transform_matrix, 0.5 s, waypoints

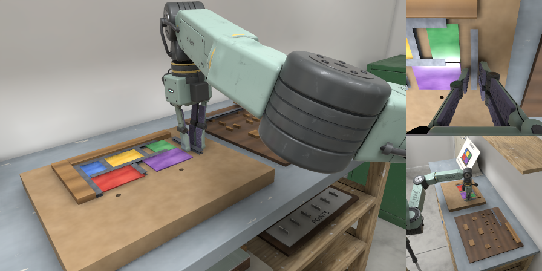R 662 247 51, 0 0 -100, 1 -100 0, 18. Base. Camera 174 593 313, 73 -57 -39, -62 -78 -3
matrix: 1.000 0.006 -0.001 0.662 0.006 -1.000 -0.003 0.247 -0.001 0.003 -1.000 0.051; gripper: 0.018
base: 0.000 0.000 0.000

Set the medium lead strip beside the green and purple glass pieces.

matrix: 1.000 0.006 -0.006 0.661 0.007 -0.989 0.147 0.250 -0.006 -0.147 -0.989 0.053
